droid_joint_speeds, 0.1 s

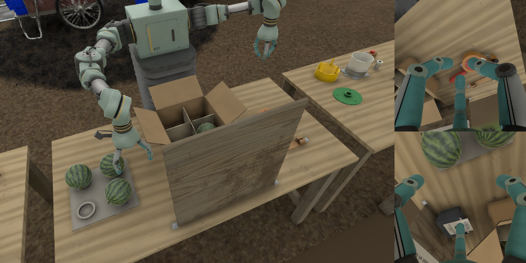R joints 100 28 -105 46 -114 106 34, 661 -323 206, 3 -6 -100, -63 77 -7, 120, tips 0 -68 146, 59 34 147, -59 34 147. L joints 114 71 -91 108 -128 138 76, 400 407 307, 0 0 -100, 2 100 0, 28, tips 0 22 146, 19 -11 147, -19 -11 147. Torso joints 346. Base. Camera 1257 -296 921, -63 25 -73, 39 92 -2

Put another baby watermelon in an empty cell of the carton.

[-0.26, 0.39, 0.17, 0.18, -0.01, -0.60, -0.01, 0.15, 0.000, 0.000, 0.000, 0.000, 0.000, 0.000, 0.000, 0.000, 0.000, 0.00, 0.00, 0.00, 0.00, 0.00, 0.00, 0.00, 0.80, 0.000, 0.000, 0.000, 0.000, 0.000, 0.000, 0.000, 0.000, 0.000, 0.000, 0.000, 0.000, 0.00]
